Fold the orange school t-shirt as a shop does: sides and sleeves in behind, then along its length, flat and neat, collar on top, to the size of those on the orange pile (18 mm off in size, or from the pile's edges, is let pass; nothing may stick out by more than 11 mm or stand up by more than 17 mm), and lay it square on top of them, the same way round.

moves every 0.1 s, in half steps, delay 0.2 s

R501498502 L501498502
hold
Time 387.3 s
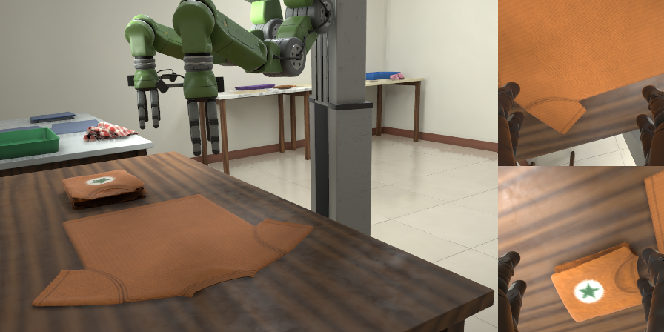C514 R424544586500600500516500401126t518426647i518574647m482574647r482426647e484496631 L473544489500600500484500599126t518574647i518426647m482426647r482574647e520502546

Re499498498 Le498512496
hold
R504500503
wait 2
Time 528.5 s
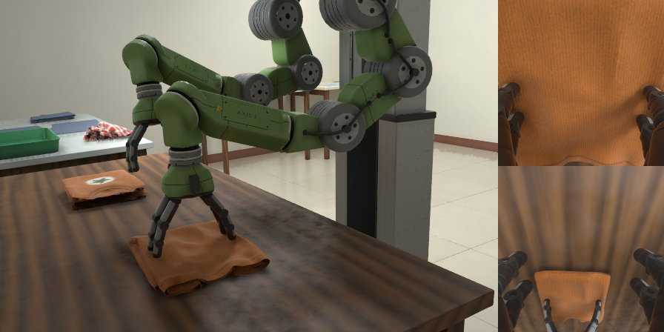C514 R445558511511598481587500550115t518434647i518565646m482565647r482435647e499524561 L468585455500600500589500545126t518574647i518426647m482426647r482574647e540536477

L503508501
L503510501
hold
hold
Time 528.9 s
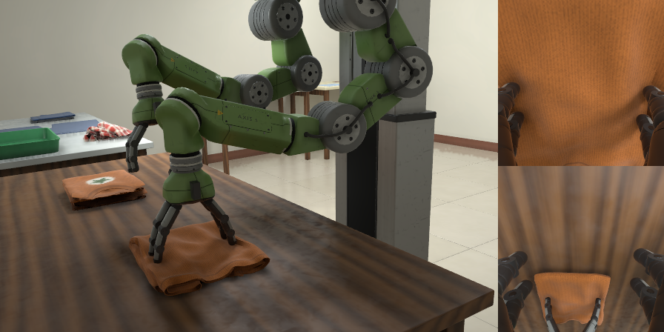C514 R444558511511598482587500550115t518434647i518565646m482565647r482435647e498524561 L468587455500600500589500545126t518574647i518426647m482426647r482574647e541536478

Lt500499500m500501500
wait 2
L501502502500502500500
L503502501500506500500
L503500501500512500500m500501501
L504500503500516500500
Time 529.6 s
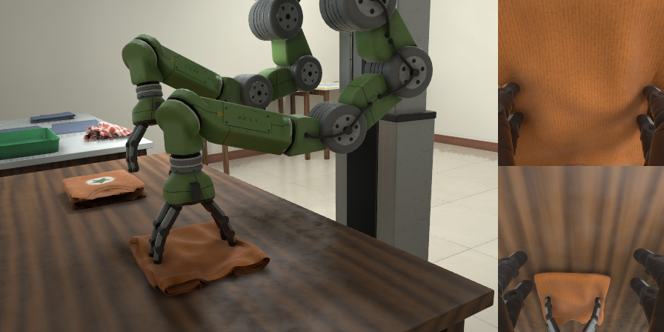C514 R444558511511598482587500550115t518434647i518565646m482565647r482435647e498524561 L468588455500600500590500544126t518574647i518426647m482426646r482574647e541537478

L504502503500520500500r500499500
L505502502500524500500
L505500502500528500500i500500499
L506500503500532500500m500501500
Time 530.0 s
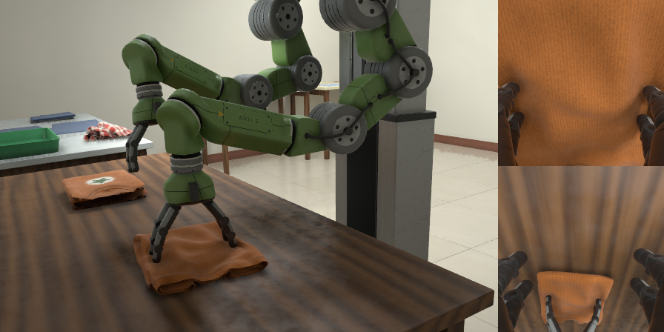C514 R444558511511598482587500550115t518434647i518565646m482565647r482435647e498524561 L468588456500600500594500534126t518574647i518426647m482426647r482574647e541537478

L506500503500532500500
L506502503500530500500m500501500
L505502504500530500500
L504500503500528500500i500500501
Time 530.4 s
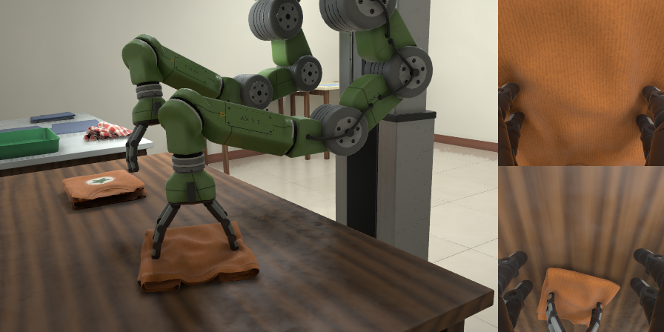C514 R444558511511598482587500550115t518434647i518565646m482565647r482435647e498524561 L469588456500600500599500513126t518574647i518426646m482426647r482574646e542538478

L505500502500522500500
L505500502500518500500
L503500501500514500500
L501500502500508500500
